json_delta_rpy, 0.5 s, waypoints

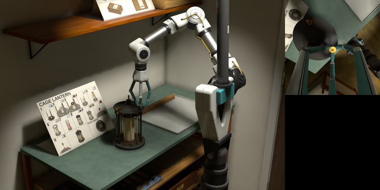R 429 63 236, 1 0 -100, -99 -15 -1, 18, tips 0 -15 198, 14 8 199, -14 7 199. Base. Camera -777 1592 1108, 57 -73 -38, -79 -61 0

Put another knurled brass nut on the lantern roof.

{"arm": {"position": {"x": -0.6, "y": -1.2, "z": -0.2}, "rotation": {"roll": -0.2, "pitch": 0.4, "yaw": -74.5}, "grip": 0.02, "thumb": {"thumb_x": 0.0, "thumb_y": 12.1, "thumb_z": -4.0}, "index": {"index_x": -19.8, "index_y": -9.7, "index_z": -7.8}, "middle": {"middle_x": 16.7, "middle_y": -7.7, "middle_z": -6.4}}, "base": {"forward": -0.1, "left": 0.5, "turn_left": 0.0}}
